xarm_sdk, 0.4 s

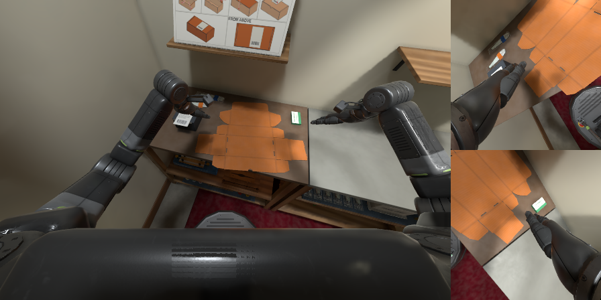R 412 -405 931, -36 -4 -93, 93 10 -36, 30, tips 56 104 74, 27 144 97, 5 154 101, -17 144 97, -39 121 88. L 450 126 931, -35 9 -93, -90 23 36, 29, tips 55 -104 75, 27 -143 97, 5 -153 102, -18 -145 97, -40 -122 85. Base. Head 0 58. Camera 65 -2 1415, 52 0 -86, 0 -100 0
right.set_servo_cartesian([411.7, -404.8, 930.7, -158.8, 0.0, 95.8])
right.set_gripper_position(268)
right.move_thumb(56.2, 103.5, 74.3)
right.move_index(26.8, 143.9, 96.8)
right.move_middle(4.7, 153.7, 101.5)
right.move_ring(-17.4, 144.3, 97.4)
right.move_little(-39.4, 120.5, 88.3)
left.set_servo_cartesian([450.4, 126.4, 930.7, 158.9, 0.1, -104.2])
left.set_gripper_position(261)
left.move_thumb(55.2, -103.8, 74.8)
left.move_index(26.8, -143.3, 96.9)
left.move_middle(4.7, -153.3, 101.7)
left.move_ring(-17.7, -145.1, 97.3)
left.move_little(-40.2, -122.5, 85.1)
base.move(0.0, 0.0, 0.0)
head.move(0.0, 58.1)

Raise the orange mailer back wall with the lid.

right.set_servo_cartesian([437.4, -380.8, 846.9, -151.6, -0.1, 95.8])
right.set_gripper_position(254)
right.move_thumb(56.2, 103.3, 74.6)
right.move_index(26.7, 144.1, 95.7)
right.move_middle(4.8, 153.7, 101.5)
right.move_ring(-17.3, 144.4, 97.2)
right.move_little(-39.3, 122.6, 85.5)
left.set_servo_cartesian([473.6, 103.7, 847.0, 151.8, 0.2, -104.1])
left.set_gripper_position(263)
left.move_thumb(56.0, -103.0, 75.0)
left.move_index(26.8, -143.3, 97.0)
left.move_middle(4.8, -153.4, 101.5)
left.move_ring(-17.6, -144.6, 97.7)
left.move_little(-40.3, -122.4, 85.1)
base.move(0.0, 0.1, 0.0)
